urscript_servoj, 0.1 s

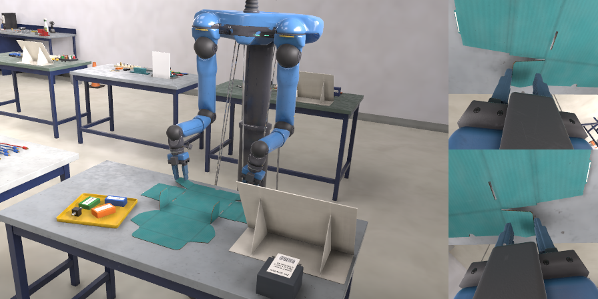R joints 1 -11 106 10 -95 0, 369 -181 43, 0 17 -98, 0 -98 -17, 43. L joints -1 -11 106 10 -95 2, 368 171 43, 0 -18 -98, 0 -98 18, 43. Torso joints 830. Base. Camera 2029 812 894, -85 -39 -34, -43 90 4
servoj([0.0122, -0.1877, 1.8506, 0.1750, -1.6592, 0.0051]) # right
rq_move(139) # right
servoj([-0.0151, -0.1903, 1.8514, 0.1829, -1.6550, 0.0354]) # left
rq_move(137) # left
set_torso([0.830])
set_base([0.000, 0.000, 0.0000])

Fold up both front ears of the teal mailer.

servoj([0.0374, -0.1839, 1.9072, 0.3116, -1.7259, 0.0043]) # right
rq_move(147) # right
servoj([0.0014, -0.1868, 1.9097, 0.3103, -1.7170, 0.0502]) # left
rq_move(145) # left
